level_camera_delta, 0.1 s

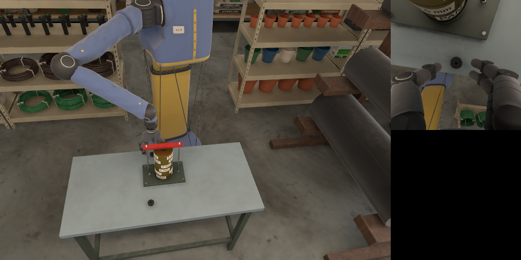R -173 1277 1011, 0 100 1, -96 0 -28, 65, tips 0 -44 176, 15 43 178, -15 43 178. Base. Camera 1345, 5 73 68, 100 -8 0

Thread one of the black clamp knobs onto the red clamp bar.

R500518503500500500477t500512500i500488500m500488500 B500500500
